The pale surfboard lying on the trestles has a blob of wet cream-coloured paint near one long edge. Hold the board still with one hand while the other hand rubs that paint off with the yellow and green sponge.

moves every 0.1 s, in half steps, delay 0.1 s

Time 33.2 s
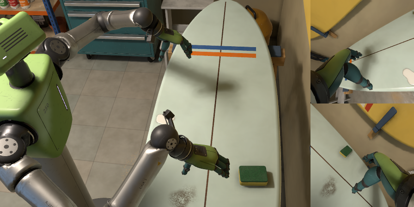C547 R512737403499600500600501508096t515488623i521606624m504606625r487607622l472604602e434731350 L495739539501600499400501492096t515512623i521394624m504394625r487393622l472396602e419729594

hold
Lt507496501i500497499m500499500
Lt537474501i501491496m500491499r500496499
Lt558443487i503475486m500478495r499487495l497496497
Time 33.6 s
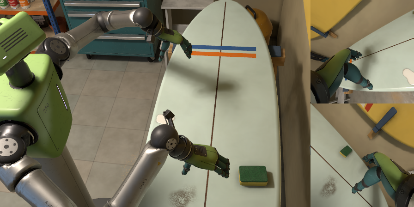C547 R512737403499600500600501508096t515488623i521606624m504606625r487607622l472604602e434731350 L495739539501600499400501492096t517511623i521394624m504394625r487393622l472396602e419729594

Lt549419467i505470479m500461483r497472485l494491493
Lt509413453i504473478m500465479r496470480l490484486
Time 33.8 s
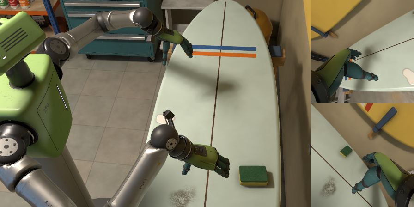C547 R512737403499600500600501508096t515488623i521606624m504606625r487607622l472604602e434731350 L495739539501600500400501492088t553487623i522385620m504383624r487388620l471395602e419729594

Lt485440464l491484485
Lt480470482m501492491r498490491l494489489
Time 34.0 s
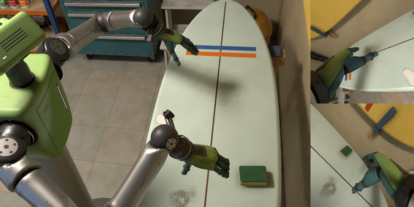C547 R512737403499600500600501508096t515488623i521606624m504606625r487607622l472604602e434731350 L495739539501600500400501492053t579429594i525365607m504355611r485366608l466389597e419729594

Lt487489494i501495494r499495495
Lt493495497l499497496
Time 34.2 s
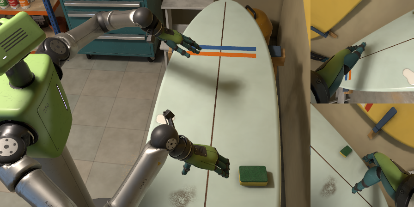C547 R512737403499600500600501508096t515488623i521606624m504606625r487607622l472604602e434731350 L495739539501600499400501492031t563401577i526361602m504348603r483358600l461380589e419729594

R505504504499496498500 L506508508501500497500t496497499m500499500
R514512510496488498500 L515522523501500494500
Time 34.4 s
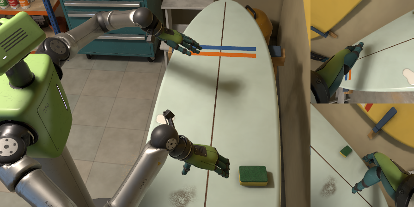C547 R512737403499600500600501508096t515488623i521606624m504606625r487607622l472604602e434731350 L496740539501600499400501492028t557397574i526360601m505347602r483355598l461378587e418729595

R525522517495480496500 L529540541500498493500
R535530524493472493500 L541554554501498490500
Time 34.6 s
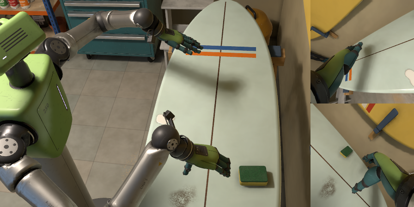C547 R513738404500600498599500512096t515488623i521606624m504606625r487607622l472604602e434731351 L497742541503600500400503492028t556396575i526360601m505346602r483355597l461378587e416729595

R541534526492468491500 L545562561501498487500
R542536527492466491500 L548564564502498484500
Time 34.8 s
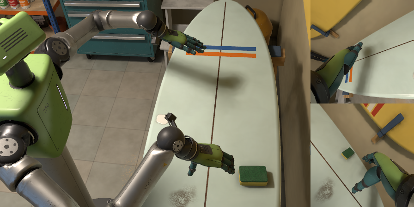C547 R517741406503600496597498522096t515488623i521606624m504606625r487607622l472604602e435733353 L502747547506600500401506491028t556396575i526360601m505346602r483355597l461378587e412729597

R541534526493466493500 L548564564502498484500
R539534527493468493500 L548564564502498484500
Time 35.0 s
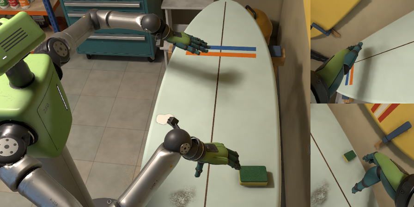C547 R522745409506600494594496535096t515488623i521606624m504606625r487607622l472604602e437734355 L507754554511599501401511491028t556396575i526360601m505346602r483355597l461378587e408728599

R542536527492468491500 L549564566502496484500
R542534527492466491500 L548564564501496487500
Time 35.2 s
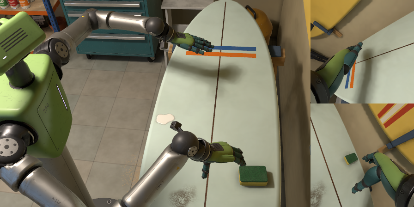C547 R526749412510599492588495547096t515488623i521606624m504606625r487607622l472604602e438735358 L513761561516599502402517490028t556396575i526360601m505346602r483355597l461378587e406728599

R541534526492466491500 L546564563501498487500
R541536526492468491500 L549566563502498484500
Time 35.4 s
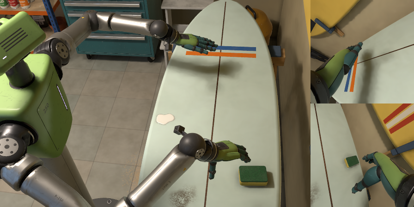C547 R531753415514599490581494558096t515488623i521606624m504606625r487607622l472604602e440736361 L518768568521598503403521489028t556396575i526360601m505346602r483355597l461378587e405730599

R539534527492468491500 L549566563502498484500
R541534526492468491500 L548564562502498484500
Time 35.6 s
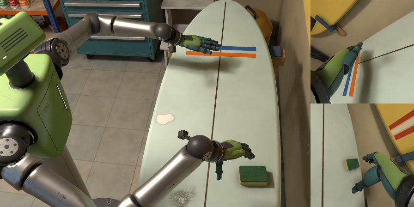C547 R537758419519597489571494570096t515488623i521606624m504606625r487607622l472604602e443736366 L525777577527596503405527488028t556396575i526360601m505346602r483355597l461378587e406736597

R541536526492466491500 L545570561502498484500
R540536524492466491500 L542578556502496484500
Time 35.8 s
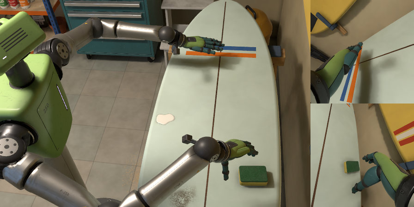C547 R542762422524596489561494579096t515488623i521606624m504606625r487607622l472604602e446736371 L530784584532594504406533488028t556396575i526360601m505346602r483355597l461378587e408741595

R537540523492468491500 L533582543503496486500
R533544521490468492500 L522582526502498489500
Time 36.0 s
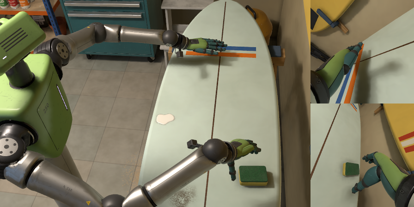C547 R545765424527596489553495585096t515488623i521606624m504606625r487607622l472604602e447736374 L534791589536593505408537487028t556396575i526360601m505346602r483355597l461378587e409744593

R529548519490466492500 L513576516502498492500
R524552515492466491500 L507562507
